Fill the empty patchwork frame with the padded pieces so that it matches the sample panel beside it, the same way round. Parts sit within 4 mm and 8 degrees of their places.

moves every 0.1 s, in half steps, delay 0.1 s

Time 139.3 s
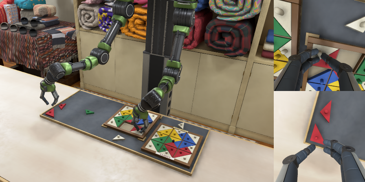C528 R368701580500600500600500495020t500481645i512518646m488518646e439646647 L509713533503600499407503537003t500512646i512489647m488494645e558660605

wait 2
L500504502i500505498
Lt500499500i500502500
L502506502t500501500i500499500m500499500
L502502500t500503500i500498500m500497500
L498488500500494500500t500505500i500497499m500496500
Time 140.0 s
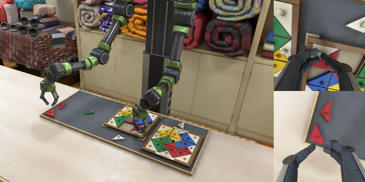C528 R368701580500600500600500495020t500481645i512518646m488518646e439646647 L509714534504600496407506537003t500511645i512487648m488494645e559661608

L490472498502488502500t500506500i500496499m500495500
L470460491502480504500t500506500i500495499m500492501
L448460483502476504500m500492501
L421472474502472504500i500498500m500494501
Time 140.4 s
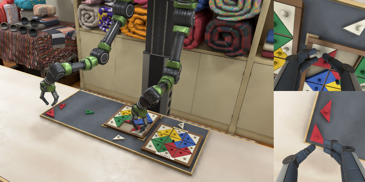C528 R368701579500600500600500495020t500481645i512518646m488518646e439646647 L507710533504600497405505531014t500517645i512484647m488489645e558661608

L405484470502470504500m500496501
L397500466502468504500
L399512468502470504500
L413526472500474504500
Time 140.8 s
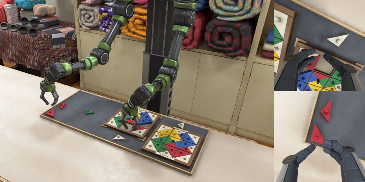C528 R368701580500600500600500495020t500481645i512518646m488518646e439646647 L492706528502600499401502514020t500519645i512482647m488483646e551656601

L436534479500478504500
L462528489498486504500
hold
hold
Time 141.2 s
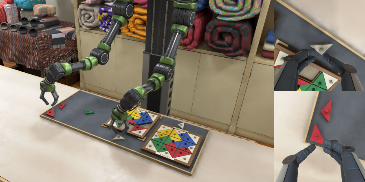C528 R368701579500600500600500495020t500481645i512518646m488518646e439646647 L479711524501600500400501501020t500519645i512482647m488482647e544650596

hold
L502516504t500497500i500504500m500504500
L502530504t500496500i500505500m500505500
L502530504t500496500i500505500m500505500
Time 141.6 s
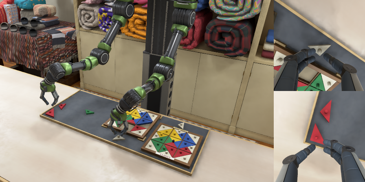C528 R368701580500600500600500495020t500481645i512518646m488518646e439646647 L478712523500600499400500500019t500519645i512482647m488483647e544651596

Lt500496500i500505500m500505500
Lt500496500i500505500m500505500
Lt500496500i500505500m500505500
Lt500496500i500499500m500505500
